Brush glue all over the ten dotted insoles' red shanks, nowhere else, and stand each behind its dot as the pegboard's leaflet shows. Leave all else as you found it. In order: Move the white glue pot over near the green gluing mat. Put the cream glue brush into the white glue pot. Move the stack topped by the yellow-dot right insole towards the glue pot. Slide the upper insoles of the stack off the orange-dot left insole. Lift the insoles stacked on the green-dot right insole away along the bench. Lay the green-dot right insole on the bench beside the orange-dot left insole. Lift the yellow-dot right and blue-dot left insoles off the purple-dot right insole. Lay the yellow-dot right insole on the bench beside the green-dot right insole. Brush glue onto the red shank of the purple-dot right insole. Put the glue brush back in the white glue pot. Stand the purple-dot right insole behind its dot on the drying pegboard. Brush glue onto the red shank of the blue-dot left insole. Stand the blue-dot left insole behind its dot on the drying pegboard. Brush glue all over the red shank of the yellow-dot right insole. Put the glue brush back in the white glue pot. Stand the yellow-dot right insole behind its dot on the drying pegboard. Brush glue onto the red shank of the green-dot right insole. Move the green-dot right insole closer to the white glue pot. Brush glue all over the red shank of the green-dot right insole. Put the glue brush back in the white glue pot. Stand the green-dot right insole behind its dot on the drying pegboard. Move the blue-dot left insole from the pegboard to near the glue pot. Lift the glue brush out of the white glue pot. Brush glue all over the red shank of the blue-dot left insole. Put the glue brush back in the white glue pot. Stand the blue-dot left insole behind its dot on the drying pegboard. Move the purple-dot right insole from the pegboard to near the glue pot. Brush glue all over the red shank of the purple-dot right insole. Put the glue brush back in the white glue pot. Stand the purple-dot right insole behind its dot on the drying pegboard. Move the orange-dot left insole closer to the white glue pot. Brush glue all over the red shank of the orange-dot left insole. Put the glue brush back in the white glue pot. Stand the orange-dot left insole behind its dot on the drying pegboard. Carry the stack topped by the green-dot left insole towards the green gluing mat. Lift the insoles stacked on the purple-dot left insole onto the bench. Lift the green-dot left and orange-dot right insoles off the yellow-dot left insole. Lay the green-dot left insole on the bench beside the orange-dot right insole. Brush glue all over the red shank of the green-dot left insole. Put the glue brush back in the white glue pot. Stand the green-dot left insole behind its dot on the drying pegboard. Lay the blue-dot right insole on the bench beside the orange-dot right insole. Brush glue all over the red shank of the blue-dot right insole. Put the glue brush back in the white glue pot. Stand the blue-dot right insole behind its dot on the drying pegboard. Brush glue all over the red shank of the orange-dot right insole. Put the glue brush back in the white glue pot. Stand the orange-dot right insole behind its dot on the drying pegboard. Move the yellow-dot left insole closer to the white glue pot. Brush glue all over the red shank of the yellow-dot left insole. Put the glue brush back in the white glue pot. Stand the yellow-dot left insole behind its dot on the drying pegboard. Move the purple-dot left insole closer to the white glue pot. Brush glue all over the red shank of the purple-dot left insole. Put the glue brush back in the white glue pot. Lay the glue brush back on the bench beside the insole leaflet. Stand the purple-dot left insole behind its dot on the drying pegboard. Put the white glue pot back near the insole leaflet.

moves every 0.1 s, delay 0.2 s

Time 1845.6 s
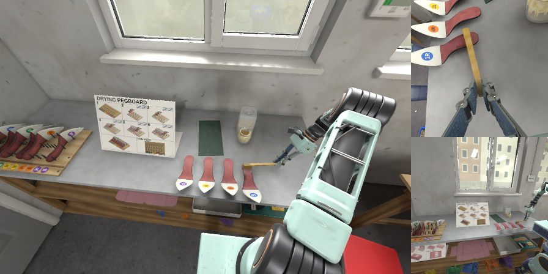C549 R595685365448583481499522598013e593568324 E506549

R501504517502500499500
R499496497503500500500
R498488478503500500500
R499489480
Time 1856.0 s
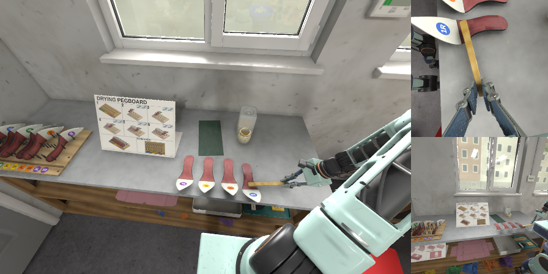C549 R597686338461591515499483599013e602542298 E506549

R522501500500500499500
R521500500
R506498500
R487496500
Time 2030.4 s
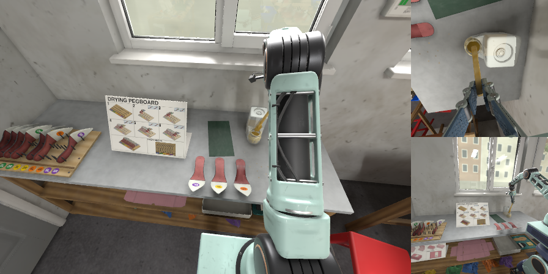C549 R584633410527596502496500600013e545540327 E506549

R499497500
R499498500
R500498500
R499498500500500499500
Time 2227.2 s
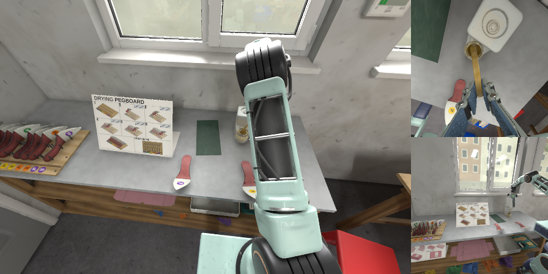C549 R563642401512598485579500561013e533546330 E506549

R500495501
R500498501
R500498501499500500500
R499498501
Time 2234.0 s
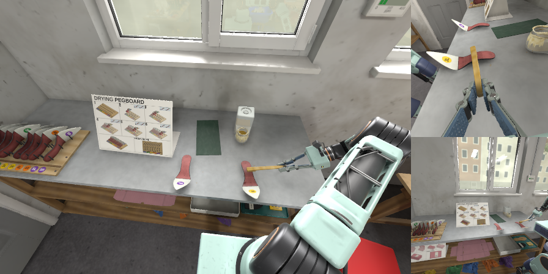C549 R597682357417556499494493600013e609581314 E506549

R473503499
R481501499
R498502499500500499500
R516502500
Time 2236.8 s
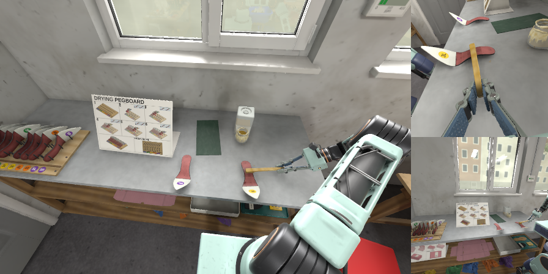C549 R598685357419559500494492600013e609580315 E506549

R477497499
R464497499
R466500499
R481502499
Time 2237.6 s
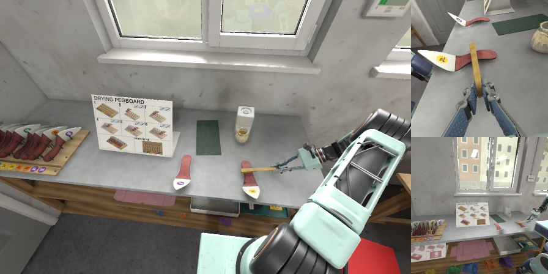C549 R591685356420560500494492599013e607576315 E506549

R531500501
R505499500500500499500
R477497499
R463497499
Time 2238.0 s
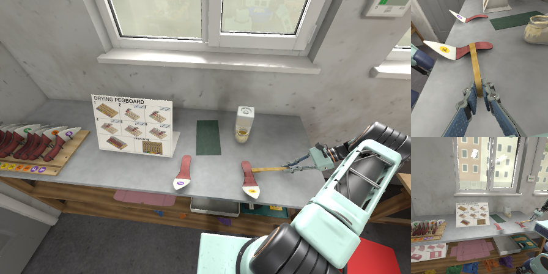C549 R603685357420560500494492599013e610584313 E506549

R466500499500500500500
R482502499
R498502500500500500500
R515501501
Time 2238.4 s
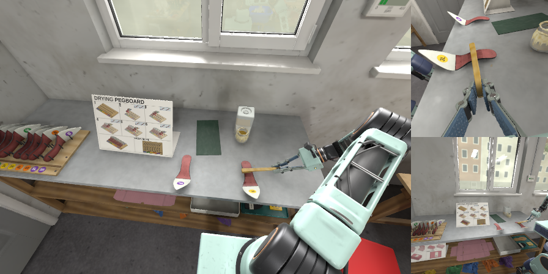C549 R590685356421561500494492600013e607575315 E506549

R528500501500500499500
R534501501
R531500501
R505499500
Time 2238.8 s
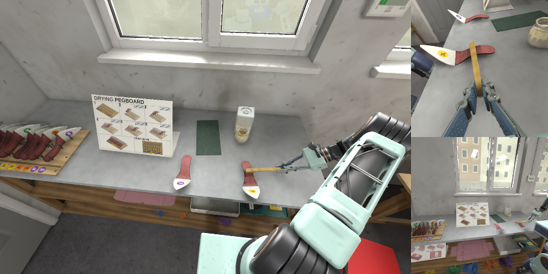C549 R598685357421562500494492600013e608578315 E506549

R478497499
R464497499
R466500499
R481502499500500500500
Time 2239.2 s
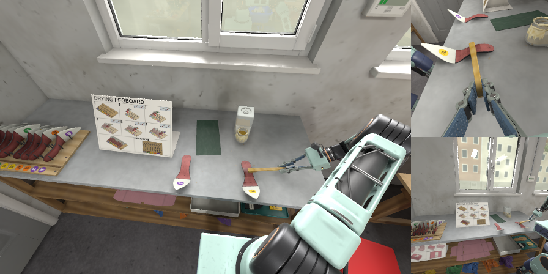C549 R597685357421562501494492600013e609579314 E506549

R498502500500500499500
R516501501
R528500501
R534500501
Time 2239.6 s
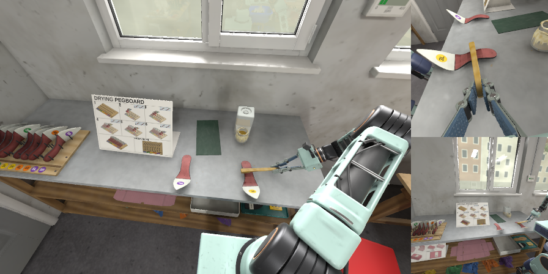C549 R591685356422563501494492599013e606573315 E506549

R530500501
R505498500500500499500
R478497499
R464498499
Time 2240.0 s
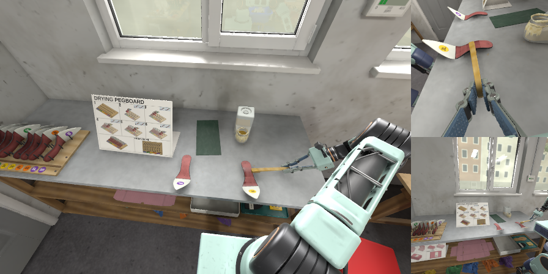C549 R604685357422563500494492600013e610581313 E506549

R467500499
R481502499
R498502500500500500500
R515501501
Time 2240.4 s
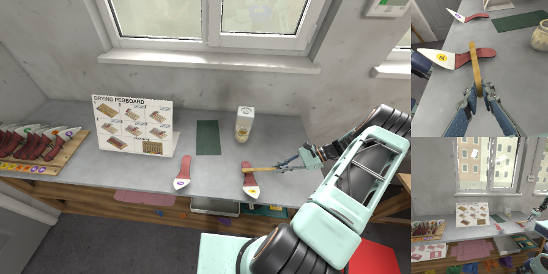C549 R590685356423563500494492600013e606572315 E506549

R528500501
R534501500500500499500
R530500501
R508497505496500499500
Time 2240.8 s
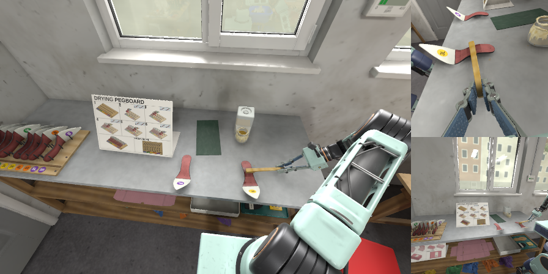C549 R598685357423564500494492600013e607576315 E506549

R486494509493501500500
R484494508495500499500
R494497503
hold
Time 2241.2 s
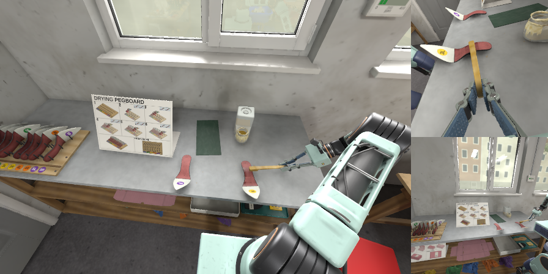C549 R600683359424564497494498600013e607579316 E506549

hold
R498506479514500501500
R496511456528500501500
R487508459524501501500
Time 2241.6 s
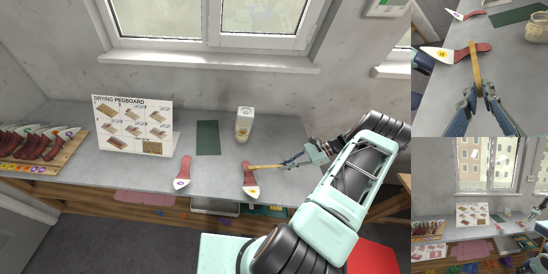C549 R599683359424565496494499600013e606578317 E506549

R473504481511500500500
R475502497
R490502500
R509501499500500500500
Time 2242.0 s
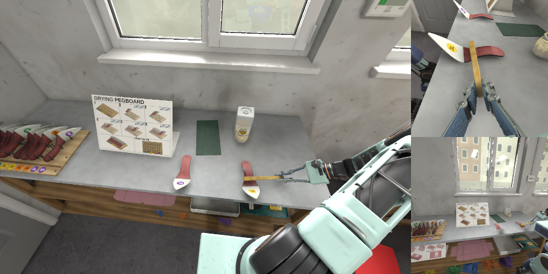C549 R591687345423562516495469595013e614567303 E506549

R524501500
R533500501500500499500
R535500502
R516499501500501499500
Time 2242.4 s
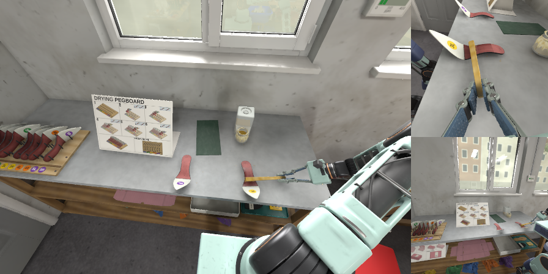C549 R597687346423562516494469595013e614568303 E506549

R487498499
R468497499
R463499499
R473501499
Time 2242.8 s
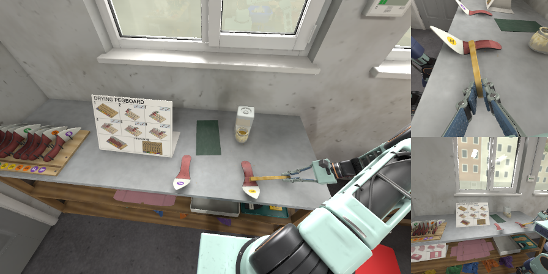C549 R599686346424563516495469595013e615570303 E506549

R491502499
R509502500500500500500
R524501501
R533500501
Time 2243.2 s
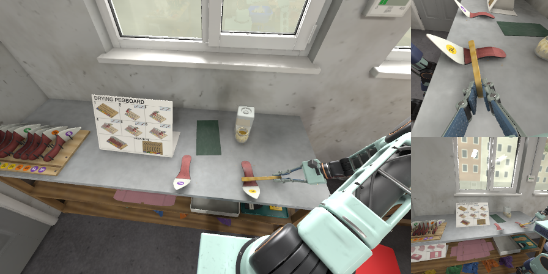C549 R590687345425564516495469595013e613565303 E506549

R536500501500500499500
R517499501
R487497499
R467498499
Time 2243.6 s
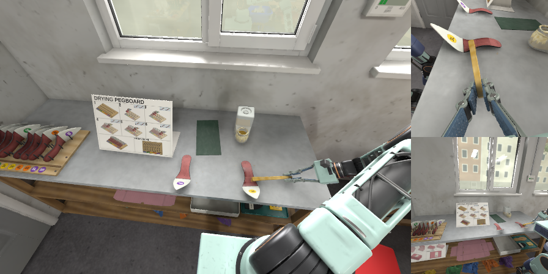C549 R604687346425564516494469595013e615570302 E506549

R463500499
R474501499
R490502499500500500500
R509501500
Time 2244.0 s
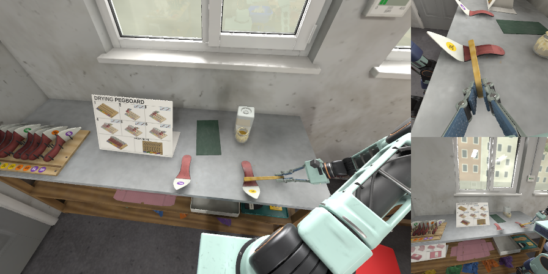C549 R591687345425565516494469595013e613565303 E506549

R525501501
R533500501500500499500
R535500501
R516499501
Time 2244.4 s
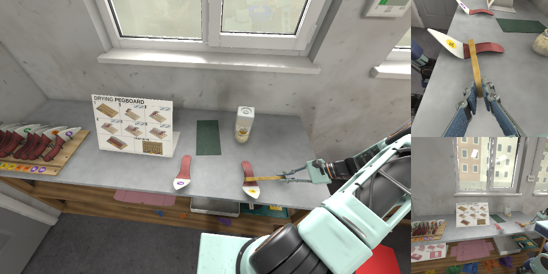C549 R597687346426565516494469595013e614566303 E506549

R487497499
R468497499
R463499499e489483506
R474501499
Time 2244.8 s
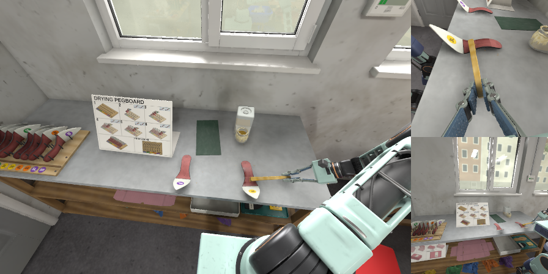C549 R599686346426565517494469595013e615568302 E506549

R490502499500500500500
R509502500
R524501501
R533500502500501499500
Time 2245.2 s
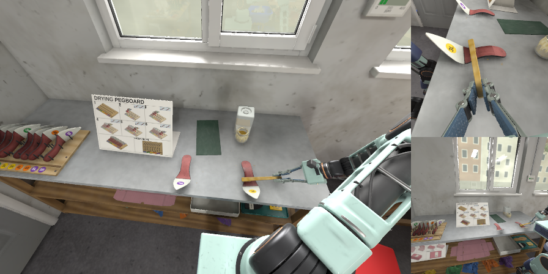C549 R591687345427566517494469595013e612563304 E506549

R536500501
R517499500
R486498500
R467497500
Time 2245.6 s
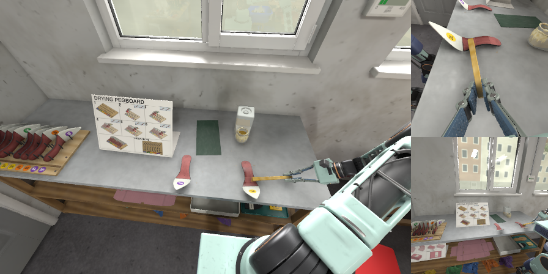C549 R604687346427566517495469595013e614568303 E506549

R463499498
R474501498
R490502500
R509502501500500500500
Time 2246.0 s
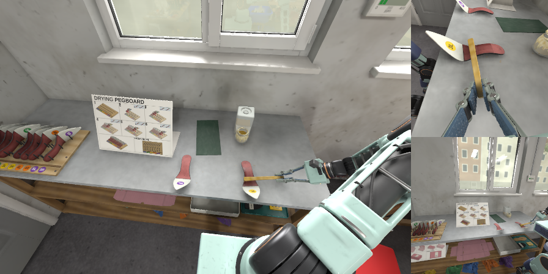C549 R593686345428567518495469595013e612562303 E506549

R524501501
R533500501500500499500
R536500501
R516499500
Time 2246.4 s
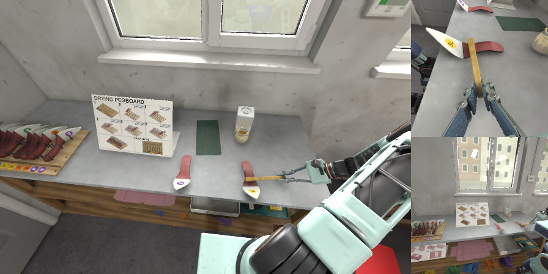C549 R597687346428567518495469595013e613564303 E506549

R486497499
R467497499
R463499499
R475502499
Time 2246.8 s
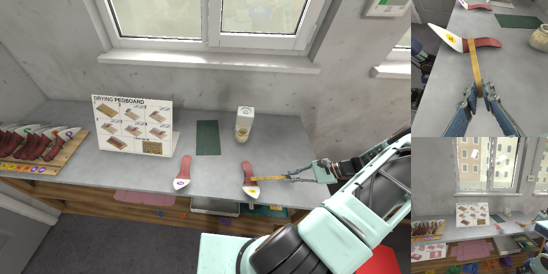C549 R599686346428567518495469595013e614565303 E506549

R491502500500500500500
R509501500
R524500501
R533500501500500499500
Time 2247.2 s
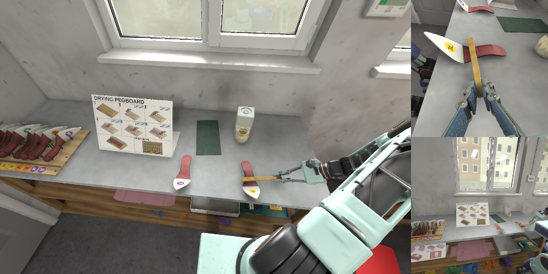C549 R591687345429568518495469595013e611561303 E506549

R535501501
R516499500
R487497500
R468497500
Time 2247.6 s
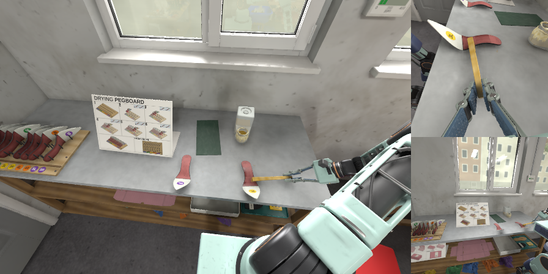C549 R604687346429569518494469595013e614566303 E506549

R463500498
R473502499
R491502500500500500500
R509501500
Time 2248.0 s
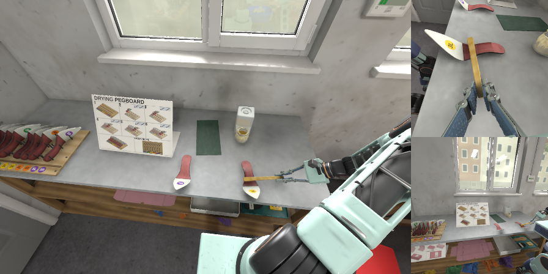C549 R591686345430569518494469595013e611560303 E506549

R524500500
R533501500500501499500
R535502499
R518496509495500499500
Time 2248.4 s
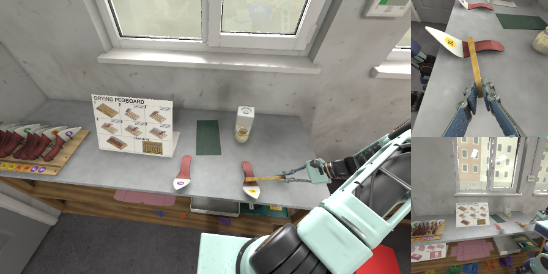C549 R597687345430569518494469595013e612562303 E506549

R493487526488500499500
R481486527487500498500
R488493513
hold
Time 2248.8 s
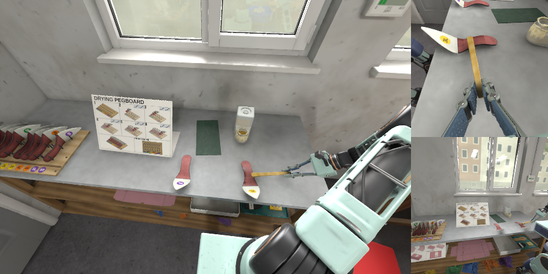C549 R601684352431572511494480598013e610564307 E506549

hold
R500500501500500501500
hold
R498500504496500500500
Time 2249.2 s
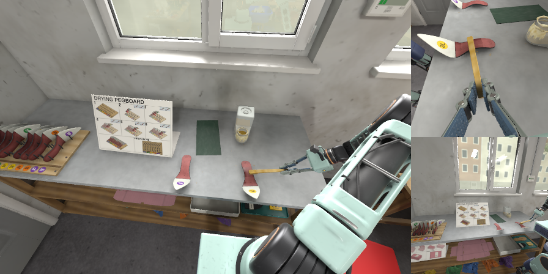C549 R599683353432572509494483598013e606563310 E506549

R490500517482500499500
R483501530469500498500
R484503527473499497500
R492504514487500498500
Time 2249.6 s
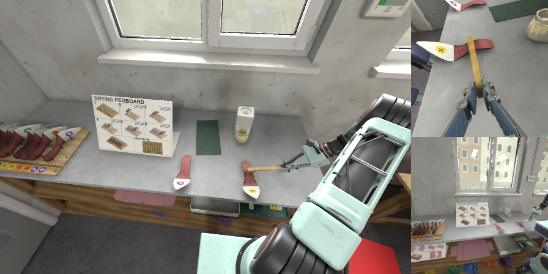C549 R597682359432573496495500600013e603566316 E506549

R499504510496501499500
R501504516498500499500
R504504520498500499500
R509504519
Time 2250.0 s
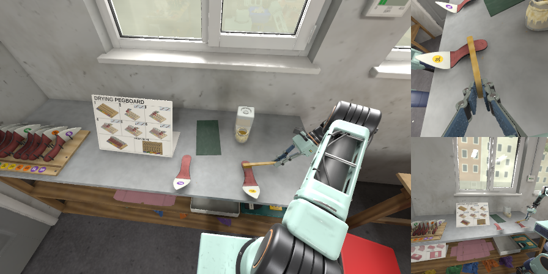C549 R594684366434573481494521598013e595578326 E506549

R509504516500500500500
R504504514500500500500
R501503514
R500503513501500499500
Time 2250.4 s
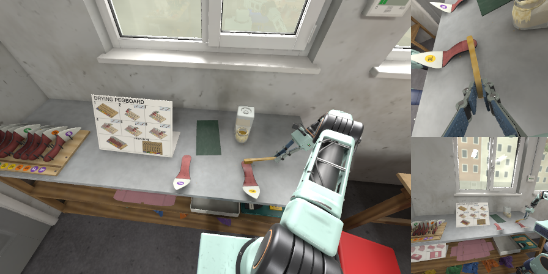C549 R596686373435573479494522597013e595590328 E506549

R497498498
R494490480
R494487467503500500500
R494492461504500500500
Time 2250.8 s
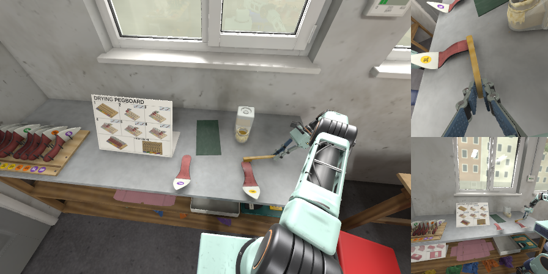C549 R596686375436574480494522597013e594594328 E506549

R495498473
R498502495498499500500
R500504511496499500500
R500505518
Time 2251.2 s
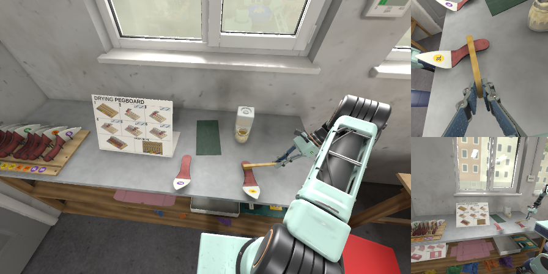C549 R594683363436575484495517598013e595572325 E506549

R505505519499500499500
R510504519499500499500
R509504517499500499500
R504504514
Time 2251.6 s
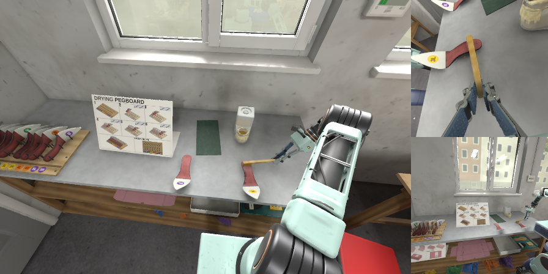C549 R595685370437574479494522597013e594581328 E506549

R500503513
R500503513501500500500
R498498500
R494491481501501500500
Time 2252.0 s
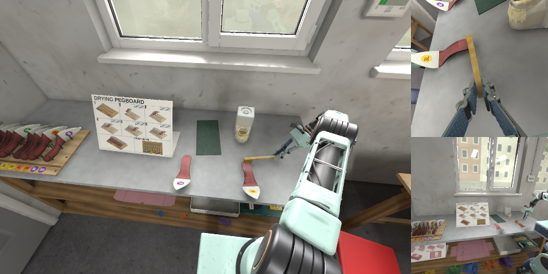C549 R597686377437575479494522597013e594592329 E506549

R494487466503501500500
R494491459504500500500
R495497474502499500500
R498502495499499500500
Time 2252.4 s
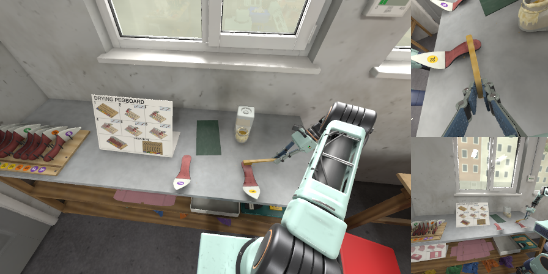C549 R595683367437576482495519598013e594579327 E506549

R500505511496499499500
R500506517496499499500
R504504519498500499500
R510504519
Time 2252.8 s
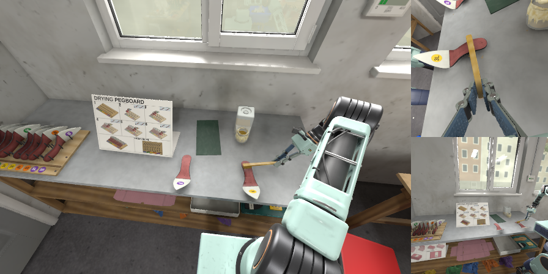C549 R594684366438576480494521598013e593574326 E506549

R509504517500500499500
R504504515
R501503515
R500503513501501500500
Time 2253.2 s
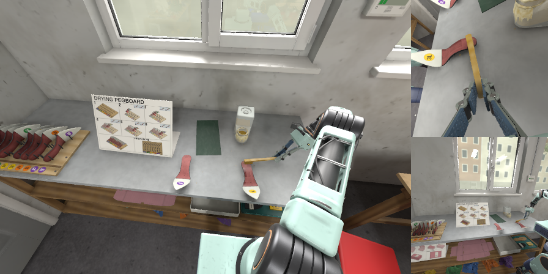C549 R596686374439576478494523597013e593586329 E506549

R498498499
R495490480501500500500
R494488466503500500500
R493492461504500500500
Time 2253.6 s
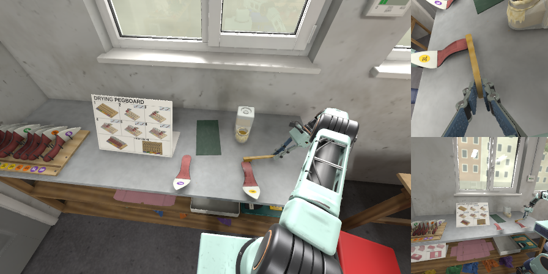C549 R596686375439576479494522597013e593590329 E506549

R495497473
R498502495498499500500
R500505511496499499500
R500505518497499499500
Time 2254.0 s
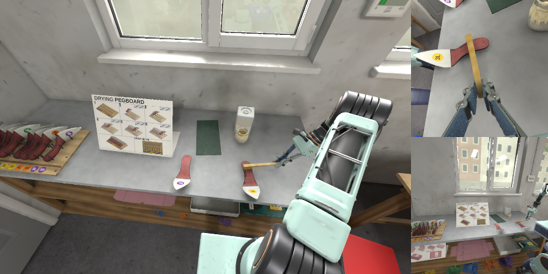C549 R594683363439577483495518598013e594570325 E506549

R504504519498500499500
R509504519
R509504517
R505503515500500499500
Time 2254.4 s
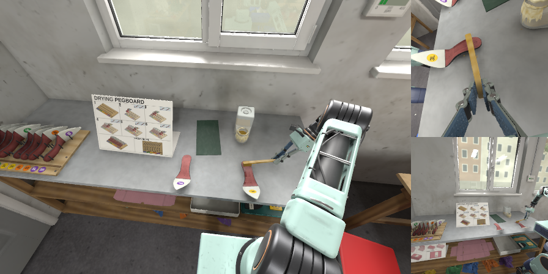C549 R595685370440577479494522597013e592578328 E506549

R501503514
R500503513501500500500
R498498499
R495491480501500500500
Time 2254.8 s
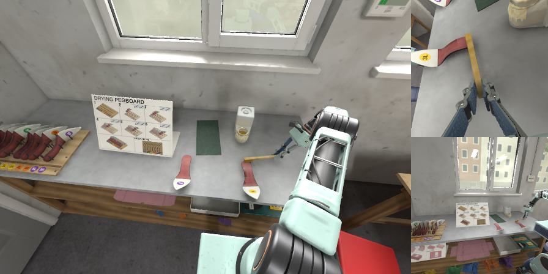C549 R597686377441578478494523597013e592588330 E506549

R493488466503500500500
R493491461504500500500
R496497474
R498502495499499500500
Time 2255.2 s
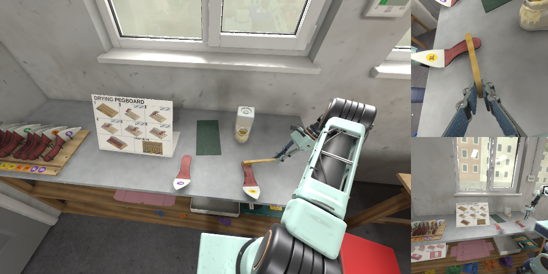C549 R595683367440578482494519598013e592576328 E506549

R499505511496499499500
R500505518
R504504519498500499500
R510504519
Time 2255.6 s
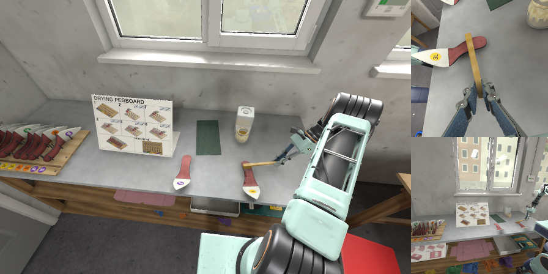C549 R593684366441578480494521598013e592572327 E506549

R509504517
R504504514500500499500
R500504513
R500504513501500500500
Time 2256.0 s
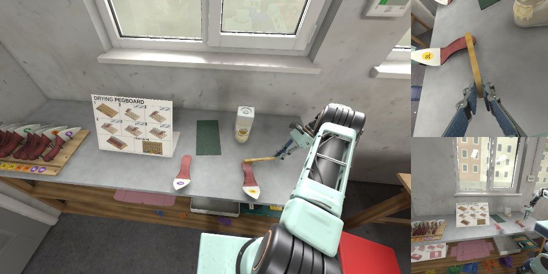C549 R596685374442578478494522597013e592583329 E506549

R498497499502500500500
R495489478503500500500
R495487476
R498493488
